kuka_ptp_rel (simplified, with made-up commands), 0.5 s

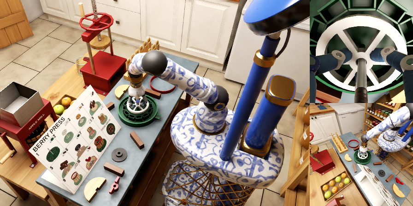R joints -35 48 -49 116 54 43 -50, 469 -32 72, -1 -1 -100, 100 3 -2, 28, tips 0 -22 146, 19 10 146, -20 10 146. Torso joints 578. Base. Camera -25 831 1164, 28 -62 -74, -91 -42 1

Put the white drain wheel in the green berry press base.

PTP_REL {A1 -0.15, A2 -0.21, A3 -0.27, A4 -0.06, A5 -0.32, A6 0.26, A7 0.24}
GRIP(34.4)
SET_thumb({thumb_x 0.0, thumb_y -10.1, thumb_z 3.3})
SET_index({index_x 6.7, index_y 6.7, index_z 2.4})
SET_middle({middle_x -7.6, middle_y 6.6, middle_z 2.4})
